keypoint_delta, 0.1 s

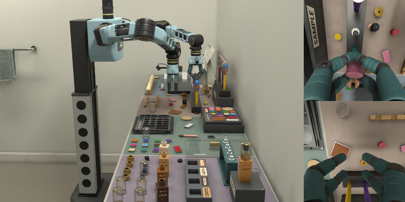R 106 473 1950, 0 100 0, 7 0 100, 28, tips 18 -22 131, 19 22 131, -19 22 131, -19 -21 131. L 249 451 2095, 0 100 0, -100 0 3, 0, tips 20 1 128, 19 -6 131, -19 -5 130, -19 6 130. Base. Camera 1424, 0 27 96, 100 2 0

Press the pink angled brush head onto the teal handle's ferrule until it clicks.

R500500500499500496500500504i500500500m500500501r500500500 L501499500470500501528500500t499525503i500480500m500479501r500520501 B500500500
